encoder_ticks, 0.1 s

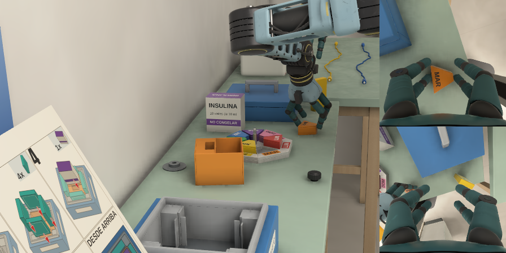R joints 100 36 -104 83 -83 82 -60, 552 -183 182, 4 0 -100, 26 -96 1, 46, tips 19 -31 131, 19 31 131, -19 31 131, -19 -31 131. L joints 78 17 -104 89 -101 47 -90, 456 -73 36, 9 -41 -91, -97 -25 2, 42, tips 19 29 131, 19 -29 131, -19 -30 132, -19 30 131. Torso joints 770. Base. Camera -570 1263 545, 72 -63 -30, -67 -74 -4
3190,2460,865,2988,1109,2977,1363,46,19,-31,131,19,31,131,-19,31,131,-19,-31,131,2934,2242,862,3062,901,2588,1020,42,19,29,131,19,-29,131,-19,-30,132,-19,30,131,770,0,0,2048

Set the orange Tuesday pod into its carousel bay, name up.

3190,2460,865,2989,1109,2976,1363,47,19,-32,131,19,32,131,-19,31,131,-19,-32,131,2941,2245,866,3071,903,2593,1024,41,19,28,131,19,-29,131,-19,-29,132,-19,29,131,770,0,0,2048
